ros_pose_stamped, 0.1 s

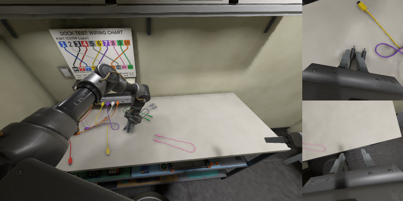R 473 -400 244, 41 14 -90, 34 -94 1, 50. L 466 278 17, -51 18 -84, 33 94 0, 21. Base. Camera 130 23 656, 70 21 -69, 29 -96 0
right_pose: {position: {x: 0.4732, y: -0.4002, z: 0.2437}, orientation: {x: -0.960, y: -0.169, z: -0.219, w: 0.035}}
right_gripper: {position: 0.0501}
left_pose: {position: {x: 0.4660, y: 0.2781, z: 0.0170}, orientation: {x: -0.160, y: -0.946, z: -0.046, w: 0.278}}
left_gripper: {position: 0.0209}
base: {forward: 0.0000, left: 0.0000, turn_left: 0.000}

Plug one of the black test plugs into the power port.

right_pose: {position: {x: 0.4731, y: -0.3998, z: 0.2441}, orientation: {x: -0.960, y: -0.170, z: -0.219, w: 0.035}}
left_pose: {position: {x: 0.4656, y: 0.2778, z: 0.0169}, orientation: {x: -0.160, y: -0.946, z: -0.046, w: 0.278}}
left_gripper: {position: 0.0000}
